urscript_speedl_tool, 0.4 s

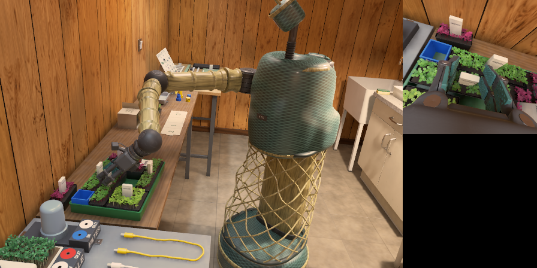R -317 657 1092, -72 69 9, 12 -1 99, 54. Base. Camera 1575, 2 39 92, 100 -6 0

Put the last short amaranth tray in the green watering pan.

speedl(in_tool([0.076, 0.020, -0.130, 0.00, 0.00, 0.00]), a=5)
rq_move(73)
set_base([0.000, 0.000, 0.000])
